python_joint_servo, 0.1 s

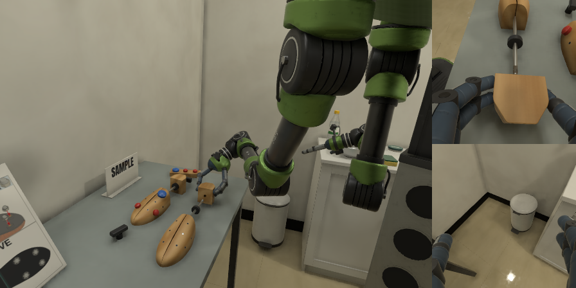R joints 72 -23 137 67 -103 44, 343 -439 150, 74 -34 -57, -42 -91 0, 126, tips 0 -75 146, 12 74 147, -12 74 147. L joints -37 25 71 -59 -107 -146, 495 80 57, -35 65 -67, 88 47 -1, 51, tips 0 52 145, 12 -17 147, -12 -17 147. Torso joints 576. Base. Camera -162 709 543, 68 -66 -32, -69 -73 5
right.servo_j([1.264, -0.410, 2.383, 1.170, -1.792, 0.767])
right.gripper.move(0.126)
right.move_thumb(0.000, -0.075, 0.146)
right.move_index(0.012, 0.074, 0.147)
right.move_middle(-0.012, 0.074, 0.147)
left.servo_j([-0.639, 0.430, 1.234, -1.030, -1.861, -2.552])
left.gripper.move(0.051)
left.move_thumb(0.000, 0.052, 0.145)
left.move_index(0.012, -0.017, 0.147)
left.move_middle(-0.012, -0.017, 0.147)
torso.move(0.576)
base.move(0.000, 0.000, 0.000)

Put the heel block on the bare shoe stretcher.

left.servo_j([-0.628, 0.386, 1.291, -1.025, -1.852, -2.572])
left.gripper.move(0.036)
left.move_thumb(0.000, 0.014, 0.139)
left.move_index(0.012, 0.011, 0.134)
left.move_middle(-0.012, 0.011, 0.134)
